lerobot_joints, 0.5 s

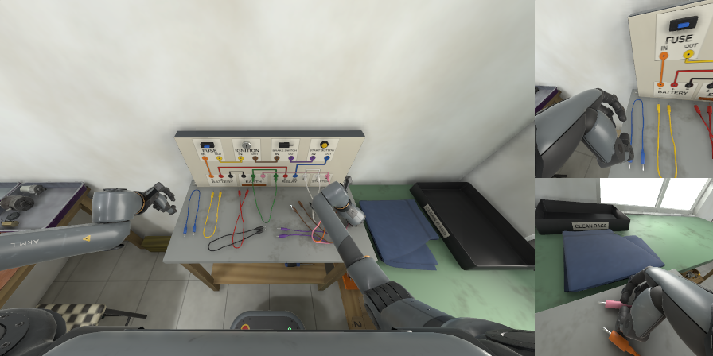R joints 13 12 -15 73 -18 -99 157, 522 -365 -1, 38 -19 -91, -69 -71 -13, 0, tips 18 36 108, 25 56 109, 6 44 75, -13 40 67. L joints 45 105 -89 133 16 -35 130, 468 330 166, 12 -36 -93, -82 -57 12, 10, tips 17 -28 107, 26 -65 109, 6 -44 75, -13 -40 67. Torso joints 747. Base. Head 0 49. Camera 127 2 699, 66 0 -75, 0 -100 0
{"right_j1.pos": 13.3, "right_j2.pos": 11.9, "right_j3.pos": -15.2, "right_j4.pos": 73.1, "right_j5.pos": -17.6, "right_j6.pos": -98.8, "right_j7.pos": 157.5, "right_grip.pos": 0, "right_thumb_x.pos": 18.2, "right_thumb_y.pos": 36.0, "right_thumb_z.pos": 107.5, "right_index_x.pos": 24.7, "right_index_y.pos": 55.7, "right_index_z.pos": 108.9, "right_middle_x.pos": 5.6, "right_middle_y.pos": 43.9, "right_middle_z.pos": 74.8, "right_ring_x.pos": -13.1, "right_ring_y.pos": 40.3, "right_ring_z.pos": 67.0, "left_j1.pos": 45.3, "left_j2.pos": 105.4, "left_j3.pos": -89.4, "left_j4.pos": 132.9, "left_j5.pos": 16.5, "left_j6.pos": -34.9, "left_j7.pos": 130.4, "left_grip.pos": 11, "left_thumb_x.pos": 17.2, "left_thumb_y.pos": -27.7, "left_thumb_z.pos": 107.3, "left_index_x.pos": 25.6, "left_index_y.pos": -64.8, "left_index_z.pos": 108.7, "left_middle_x.pos": 5.6, "left_middle_y.pos": -43.7, "left_middle_z.pos": 74.7, "left_ring_x.pos": -13.1, "left_ring_y.pos": -40.2, "left_ring_z.pos": 66.7, "t1.pos": 747.1, "forward.pos": 0.0, "left.pos": 0.0, "turn_left.pos": 0.0, "pan.pos": 0.1, "tilt.pos": 48.7}

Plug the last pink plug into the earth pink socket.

{"right_j1.pos": 13.3, "right_j2.pos": 11.9, "right_j3.pos": -15.2, "right_j4.pos": 72.5, "right_j5.pos": -17.4, "right_j6.pos": -98.4, "right_j7.pos": 157.6, "right_grip.pos": 0, "right_thumb_x.pos": 18.2, "right_thumb_y.pos": 42.8, "right_thumb_z.pos": 104.0, "right_index_x.pos": 23.6, "right_index_y.pos": 48.7, "right_index_z.pos": 105.0, "right_middle_x.pos": 5.6, "right_middle_y.pos": 43.9, "right_middle_z.pos": 71.0, "right_ring_x.pos": -13.1, "right_ring_y.pos": 40.3, "right_ring_z.pos": 63.2, "left_j1.pos": 45.5, "left_j2.pos": 105.4, "left_j3.pos": -89.3, "left_j4.pos": 133.0, "left_j5.pos": 16.7, "left_j6.pos": -35.1, "left_j7.pos": 130.2, "left_grip.pos": 10, "left_thumb_x.pos": 17.1, "left_thumb_y.pos": -28.0, "left_thumb_z.pos": 108.0, "left_index_x.pos": 25.4, "left_index_y.pos": -64.5, "left_index_z.pos": 108.5, "left_middle_x.pos": 5.6, "left_middle_y.pos": -43.8, "left_middle_z.pos": 74.2, "left_ring_x.pos": -13.3, "left_ring_y.pos": -40.2, "left_ring_z.pos": 66.5, "t1.pos": 746.8, "forward.pos": 0.0, "left.pos": 0.0, "turn_left.pos": 0.0, "pan.pos": 0.2, "tilt.pos": 48.7}
